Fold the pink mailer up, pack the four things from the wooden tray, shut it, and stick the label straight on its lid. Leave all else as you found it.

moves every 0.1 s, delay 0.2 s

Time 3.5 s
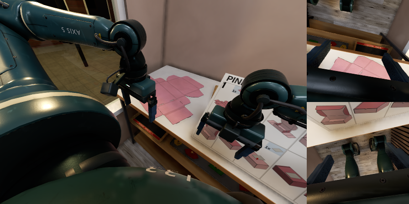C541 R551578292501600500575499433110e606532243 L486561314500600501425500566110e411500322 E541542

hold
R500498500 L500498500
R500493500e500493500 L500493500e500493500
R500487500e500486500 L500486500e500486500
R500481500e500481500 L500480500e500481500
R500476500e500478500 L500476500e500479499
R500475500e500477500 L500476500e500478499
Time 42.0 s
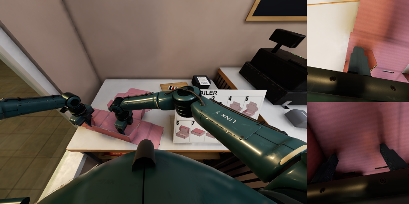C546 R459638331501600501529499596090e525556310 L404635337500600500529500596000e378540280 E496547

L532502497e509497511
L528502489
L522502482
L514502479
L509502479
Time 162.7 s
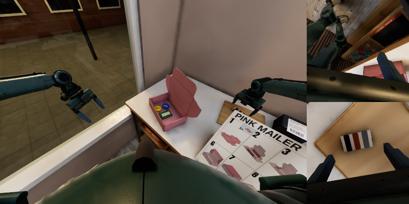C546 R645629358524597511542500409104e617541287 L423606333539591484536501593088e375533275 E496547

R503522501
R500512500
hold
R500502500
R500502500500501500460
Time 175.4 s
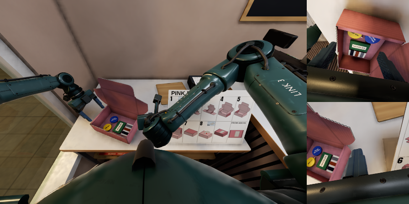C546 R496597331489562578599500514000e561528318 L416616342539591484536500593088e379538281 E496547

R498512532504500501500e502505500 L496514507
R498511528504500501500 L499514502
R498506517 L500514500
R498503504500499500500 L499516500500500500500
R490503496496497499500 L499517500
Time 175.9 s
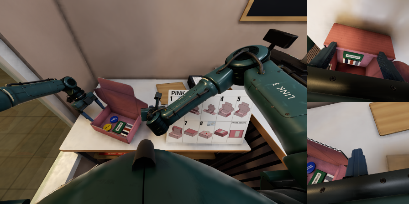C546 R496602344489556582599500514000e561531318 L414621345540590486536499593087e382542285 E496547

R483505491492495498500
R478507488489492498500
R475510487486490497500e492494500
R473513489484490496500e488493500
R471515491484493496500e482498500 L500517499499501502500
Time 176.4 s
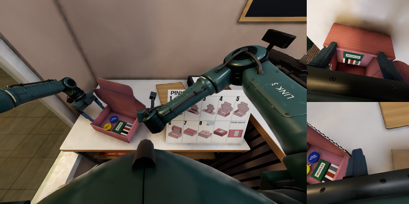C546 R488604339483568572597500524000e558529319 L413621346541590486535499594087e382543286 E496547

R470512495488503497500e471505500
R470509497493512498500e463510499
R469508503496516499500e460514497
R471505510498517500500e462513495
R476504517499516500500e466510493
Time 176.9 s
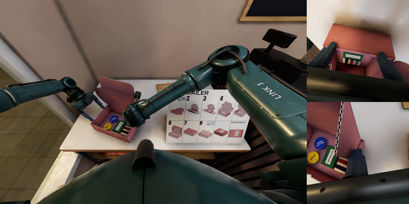C546 R473608335492579560599500515000e543532318 L413621346541590486536498593087e382543286 E496547

R480504521499515500500
R486503524500513500500
R493503523500510500500
R499502523500507500500
R502501522500504500500
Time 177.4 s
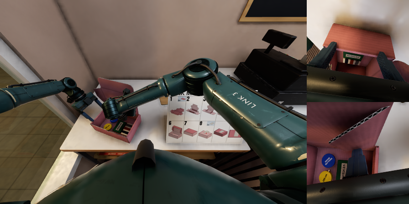C546 R465610346508580560599500487000e529538315 L413622346541590486536498593087e382543286 E496547

R502501515500502501500
hold
hold
R500501501500499499500
R499501489500495499500
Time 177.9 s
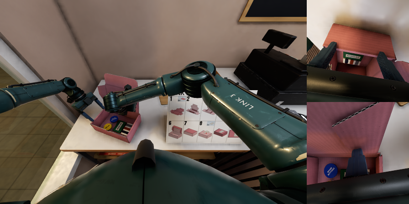C546 R466610350509580559599501484000e530539315 L413622346541590486536498593087e382543286 E496547

R499501476500491500500e505491502
R507500470500485500500e518487506
R518499471500481500500e530486508
R527500478499477500500e543486509
R529499486498475500540e546484506
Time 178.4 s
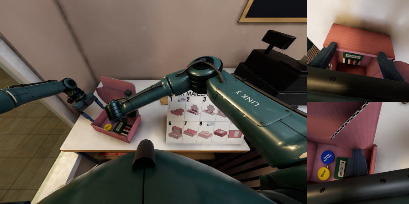C546 R471608336494580560600500509000e537534317 L413621346541590486536498593087e382543286 E496547

R525502485496473498540e544484503
R516504482494471497540e536485500
R507505483493469496540
R501507485493469495540
R493508489494470495540
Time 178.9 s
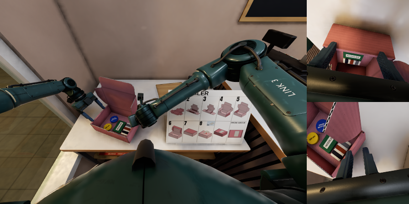C546 R480610328471584545584499555031e558526318 L413622346541590486536498593087e382543286 E496547

R487509493495469495540e492485498
R484511496496469495539e482483498
R483511498497471496500e478487498
R486514500498482498500e483500500
R491517503e492514502
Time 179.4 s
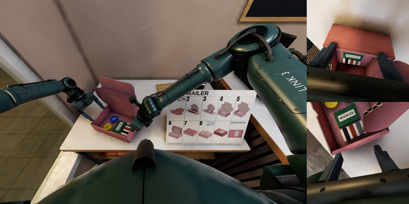C546 R474614323461590518541499591076e554519317 L413622346541590486536498593087e382543286 E496547

R495518503500499500500e502524504
R497517503
R499517502
R499517501
R501517501
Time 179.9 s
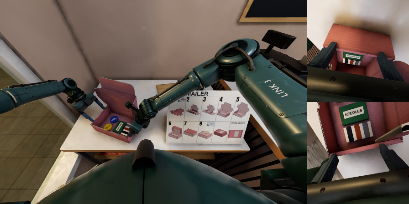C546 R471622324459590516536500593088e552528319 L413623346541590486536498593087e382543286 E496547

hold
hold
L497502499498500502460
L494488501498498501460
L491476507500492497460
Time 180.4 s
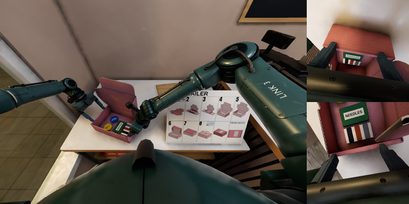C546 R471622324458589516536500593088e553528319 L413622345540590485535500594077e383543286 E496547

L490471513501484493460
L489480517501477489460e490495489
L489488520502473487460
L489493520502472486460
L489493520502472486464
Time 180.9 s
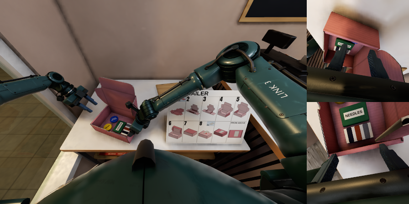C546 R471622324458589516536500593088e554528319 L408610352555583503503494600036e377540279 E496547

L488493521502472486500
L488493522502472486500
L489494523502472485500e492515482
L492494525503474486500e494519483
L501495527502481490500e501517496
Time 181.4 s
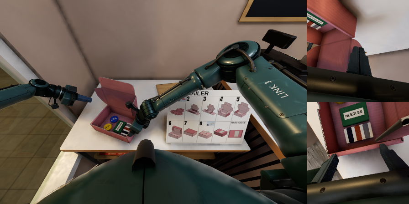C546 R471621324458589516536500593088e554527319 L401604363564564543446497584000e372545271 E496547

L513495529502490493500e508513509
L520498528502496496500
L519500525
L511501516501500499500
L503502505500500500500
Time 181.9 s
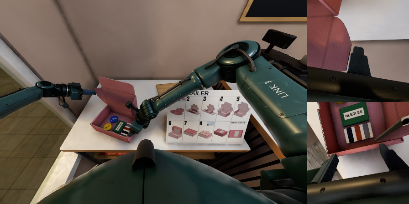C546 R471622324458589516536500593088e554528319 L408602376563556554435500576000e376551275 E496547

L502505491498502503500
L505506482495505506500
L505509477493508509500
L508512475491511511500
L513515473490511512500
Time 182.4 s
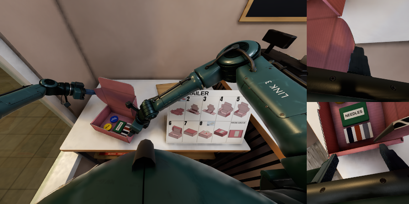C546 R472622324459589516536500593088e554528319 L409603370560565546441498580000e375548273 E496547

L517519472490508513500
L519520473491499510500e494489493
L519515477494490506500e491486486
L524513480496485503500
L527507488499483501500
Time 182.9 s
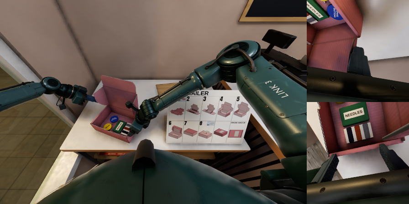C546 R471621324458589517536500593088e554528319 L416608357549579536441500581000e371542268 E496547

L528505496499484500500
L528504503499485500500
L525503509499486500500
L520503513500489499500
L514503517500492499500
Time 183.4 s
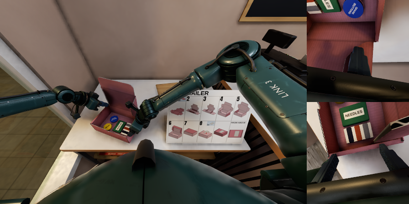C546 R471621324458589517536500593088e554528319 L431609355536580548420499560000e372538271 E496547

L509502519499495500500
L505502514
hold
hold
L499501500
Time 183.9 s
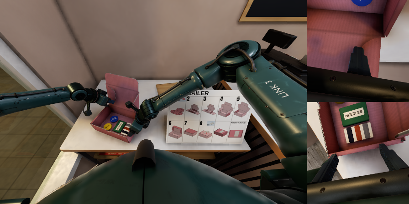C546 R472621324458589517536500593088e554528319 L435610361532580551415500553000e376539277 E496547

L491501491501505499500
L482501481500510499500
L472501483499514500500
L469500491500517500500
L467498500500519500500
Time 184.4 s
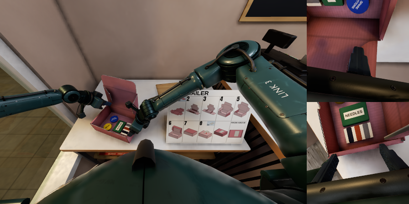C546 R471621324458589517536500593088e554528319 L429609355538580546423500564000e371539270 E496547

L465495507499522500540
L468484503500525502540
L473470491501526505540
L485465486508523509540
L501468489517519511540
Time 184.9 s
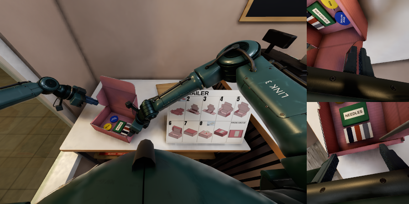C546 R471621324458589517536500593088e554528318 L412601353550582528455497589016e370539266 E496547

L514474494524516511539
L521477499527513509500
L525479501528512508500
L526479502529512507500
L527480502529511507500
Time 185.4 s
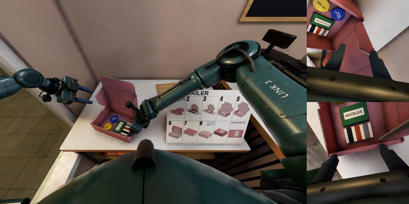C546 R471621324458589517536500593088e554528319 L419586349545575548487452587061e365536254 E496547

L527480501529511507500
L528479502528511507500
L529479503528510507500
L532485509521508505500
L535494519510504502497
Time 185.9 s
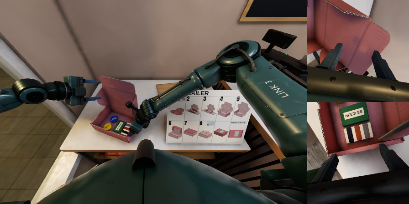C546 R471621324458589517536499593088e554528319 L437572349549546574513412546064e364537250 E496547

L531501525e512507538
L524506524500500500489
L514509517501500500500
L505510509502500499484
L498507500504500498500
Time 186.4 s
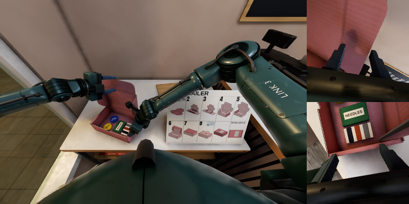C546 R471622324458589517536499593088e553528319 L450573359550541576515409539046e369542265 E496547

L495509492505499497480
L494513489507499496500
L493519488509499496482
L494525489508500496500
L495529492507500496500e503531480
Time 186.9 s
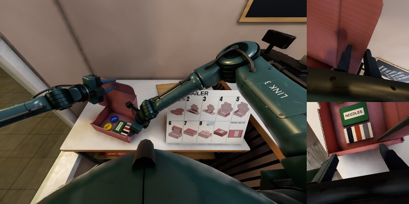C546 R471622324458589517536499593088e553528319 L448574354552523582508403522014e368551257 E496547

L496520495508500497500
L497514498504500498500
L498507500500500499523
L497495498
L495484494499500501540
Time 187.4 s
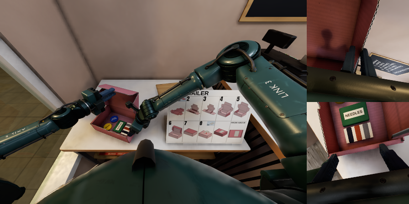C546 R471621324458589517536499593088e554528319 L447579350553513584504401513020e369563249 E496547

L494476492499500501537
L495472492
R501516500 L495470493
L496470495
L499472501
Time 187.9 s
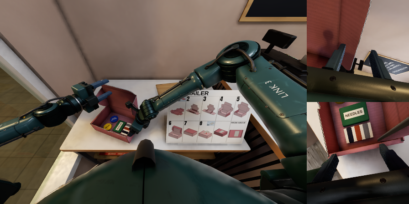C546 R471621324458589517536499593088e554528319 L445564345553514584505401513062e365550246 E496547

L501476507
L501486507
L500497504
hold
hold
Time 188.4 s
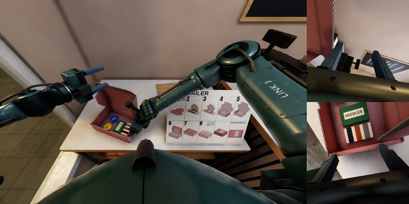C546 R471621324458589517536499593088e554528319 L446555346553514584505401513062e364544247 E496547

hold
hold
L498502504
L497502505
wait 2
L502504513
L506507522
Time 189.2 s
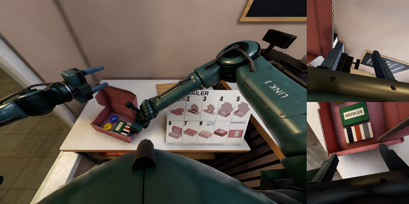C546 R471621324458589517536499593088e554528318 L445555347553513583505401513062e364544247 E496547

L505512519
L501517510501500499500
L499520503503500499500
L498521499504499498500
L498524500503499498500
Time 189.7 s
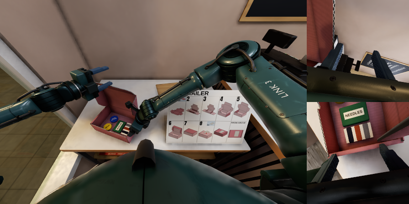C546 R471621324458589517536499593088e554528319 L447561354554512584504401511061e367552253 E496547

L499526502502500498500
L499525500
L496524495498500500500
L493520485494500502500
L490517477490500504500
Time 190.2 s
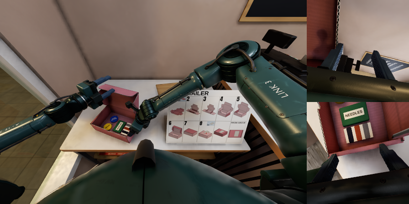C546 R471622324458589517536499593088e554528319 L447572352553507584503400507061e369563248 E496547

L489520472485500505500
L488524471482500506500
L489530473481500507500
L490534475480500507500
L491536479481500506500
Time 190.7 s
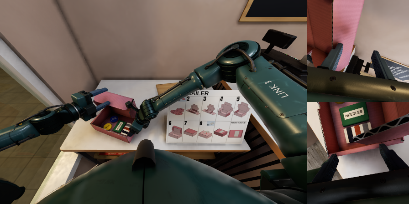C546 R471622324458589517536499593088e553528319 L441583337551534579513406532061e363545241 E496547

L493535484483501506497
L496533489485501505500
L497529494488500504489
L499524498492500502500
L500520501496500501489
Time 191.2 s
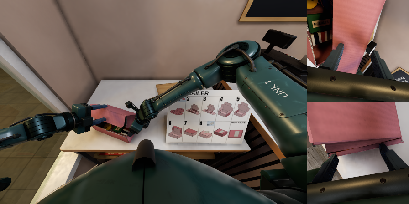C546 R471622324458589517536499593088e554528319 L438599328546558567521420556054e363543241 E496547

L500518501
L499518501
L499518500
L498518499499500500503
L497518496493500502500
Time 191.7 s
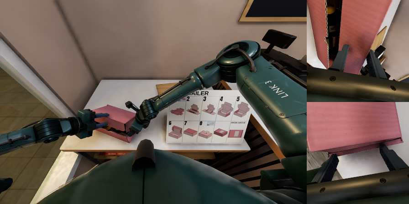C546 R471622324458589517536499593088e554528319 L437608327545563563522423560039e364546243 E496547

L496518493487500505513
L495518492482500507500
L495520491480500507516
L496521492481501506500
L497520495484501505500
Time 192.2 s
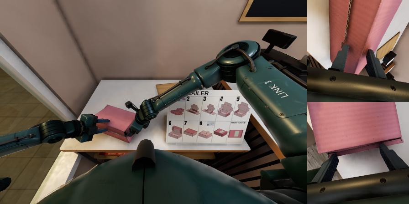C546 R471621324458589517536499593088e553528319 L435618322539580546528442576044e365547247 E496547

L498516498490500504500
L499513500494500503500
L499508500
hold
hold
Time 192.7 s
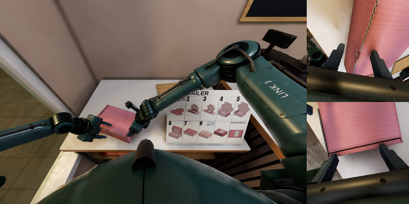C546 R471622324458589517536499593088e553528319 L435625320534589532532457585056e366550253 E496547

R502502499 L497487500
R504486498 L494470500500499500500
R504468497499501498500e504470496 L491457504502497500500
R505455496500503499460e507462493 L489452506505494501474
R505450498500507500460e512462491 L482450515511487503500
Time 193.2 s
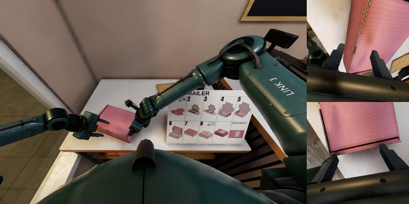C546 R473612322461590516537500593087e555521317 L432611320532588535529456585056e365545248 E496547

R505447500500510500460e513463489 L476450523516480504500
R507445501500512500460e514463487 L473449527520476505500
R507445501500514500460e513465485 L471450527521475505500
R506444502500515500460e512467483 L471449528521475505500
R506443502500514500460e512469481 L470448528521475505500
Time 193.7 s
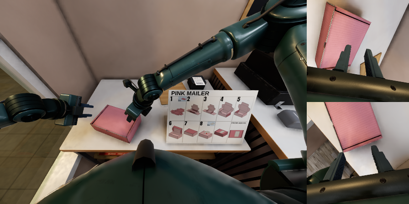C546 R476582322464590525557500582042e562501311 L418582332505572569502431572030e363538241 E496547

R507445502500514500462e511471481 L470448526521475506500
R507445502500514500500e509474480 L470449524521475506500
R506454502500512500500e506479483 L474455521518478505500e504503523
R504464501500509500500 L479463517515483504500
R502480501500505500500 L488479510509490502500
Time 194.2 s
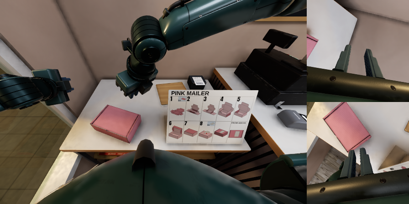C546 R480556323471590532574500567002e568486300 L404557344468545584485411542030e365539250 E496547

R501495500500502500500
hold
hold
L500501500
hold
L500500499
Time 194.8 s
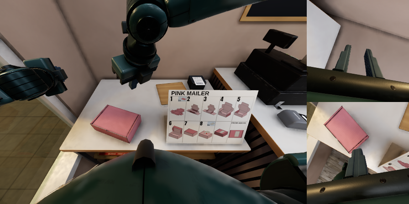C546 R480551323472590534577500564000e568484298 L401552346460538584484407534030e365540253 E496547

R499501501 L501500498
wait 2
L500500500
hold
B500500499
B500500494
B500500487
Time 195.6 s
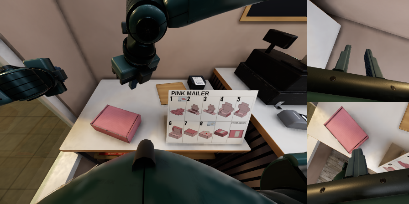C546 R480551323472590534577500564000e568484299 L401552346460538584484407534030e365540253 E496547

L500500500 B500500478
B500501470
B499501461
B499501455
B499501448
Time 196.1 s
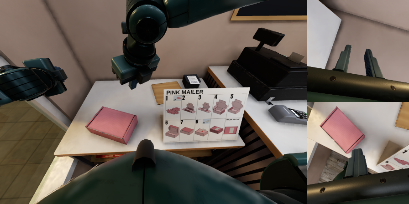C546 R480551323472590534577500564000e568484298 L401552346460538584484407534030e365539252 E496547

B500501442
B500501437
B499501432
B499501428
B499502423
